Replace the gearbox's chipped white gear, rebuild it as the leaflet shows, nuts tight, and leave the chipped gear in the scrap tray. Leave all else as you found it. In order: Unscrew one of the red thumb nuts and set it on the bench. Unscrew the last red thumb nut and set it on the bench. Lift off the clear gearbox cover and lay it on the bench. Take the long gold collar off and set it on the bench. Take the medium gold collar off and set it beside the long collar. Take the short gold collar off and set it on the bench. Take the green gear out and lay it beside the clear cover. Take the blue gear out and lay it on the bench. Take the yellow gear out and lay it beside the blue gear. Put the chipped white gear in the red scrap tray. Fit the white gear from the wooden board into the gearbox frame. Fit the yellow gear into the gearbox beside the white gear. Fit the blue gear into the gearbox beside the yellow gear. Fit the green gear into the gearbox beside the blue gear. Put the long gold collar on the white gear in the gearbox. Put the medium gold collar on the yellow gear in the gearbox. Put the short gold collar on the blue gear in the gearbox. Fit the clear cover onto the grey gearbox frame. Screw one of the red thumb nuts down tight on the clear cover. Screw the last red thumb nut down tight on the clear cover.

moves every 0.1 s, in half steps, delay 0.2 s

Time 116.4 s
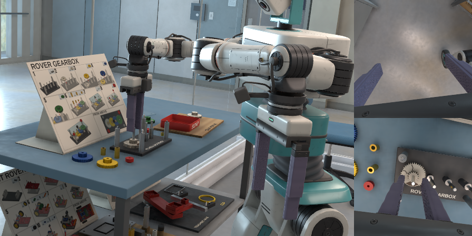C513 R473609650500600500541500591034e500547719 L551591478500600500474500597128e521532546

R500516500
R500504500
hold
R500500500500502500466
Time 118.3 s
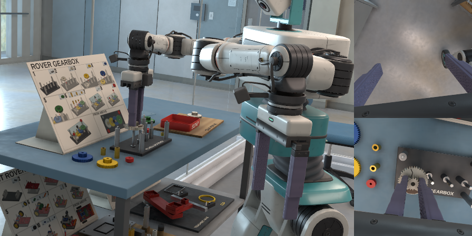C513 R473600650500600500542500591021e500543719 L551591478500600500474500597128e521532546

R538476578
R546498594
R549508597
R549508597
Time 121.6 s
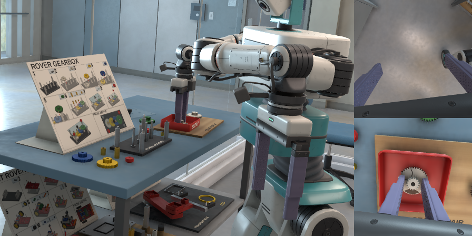C513 R511618730500600500542500591034e580534754 L551591478500600500474500597128e521532546

hold
R500482500
R502460501
R504436509500502500500
R510428523500506500500e526502493
R523456555500512500500e542502488
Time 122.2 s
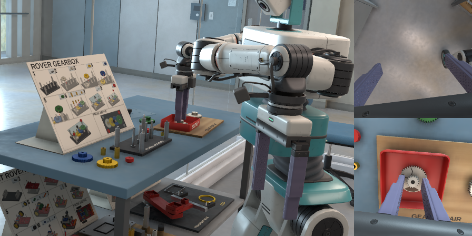C513 R511614730500600500542500591034e582534753 L551591478500600500474500597128e521532546

R535490584500520500500e554500483
R541508598500524500500e550498481
R541512598500524500500e541498483
R539512595500524500500e530498486
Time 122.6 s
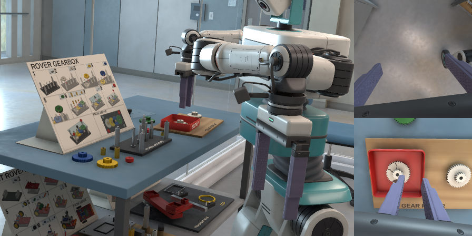C513 R516604741500600500550500587034e591534751 L551591478500600500474500597128e521532546

R536514586500520500500e523500490
R525518560503514499500e512502495
R513520532503510499500e503504499
R505514512
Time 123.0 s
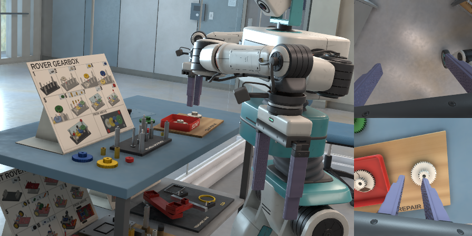C513 R524607762500600499564501577034e598534748 L551591478500600500474500597128e521532546

hold
hold
hold
hold
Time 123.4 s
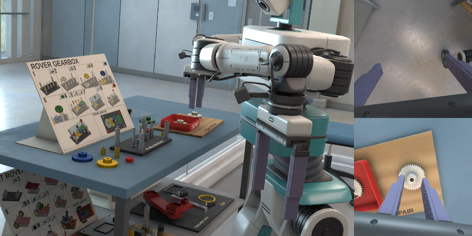C513 R526610766500600500567500574034e599534748 L551591478500600500474500597128e521532546

R499514497
R500530496
R500532496
R501526498
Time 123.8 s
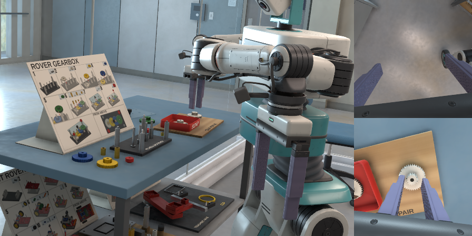C513 R526611766500600500567500574034e599534748 L551591478500600500474500597128e521532546

R500514500
R500504500
hold
R500500500500500500466
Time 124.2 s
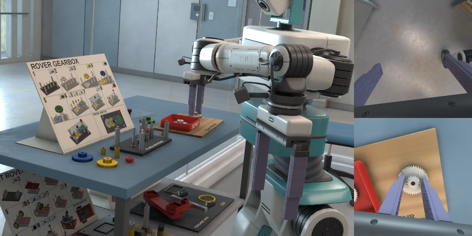C513 R526617766500600500567500574034e598535748 L551591478500600500474500597128e521532546

hold
hold
hold
hold
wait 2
